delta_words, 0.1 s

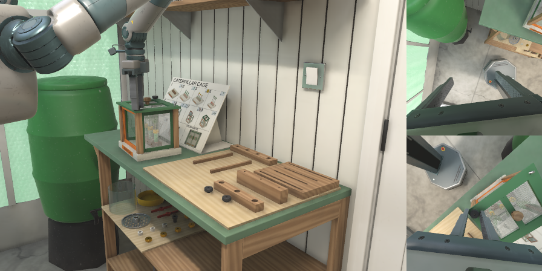R -240 244 1301, 0 100 0, 26 0 97, 34. L -772 118 1493, 0 100 0, 86 0 -52, 128. Base. Camera 456, 0 26 96, 100 0 0

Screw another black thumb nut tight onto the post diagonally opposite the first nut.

R right 0 ccw 18 L right 0 tipaway 0 B500500500
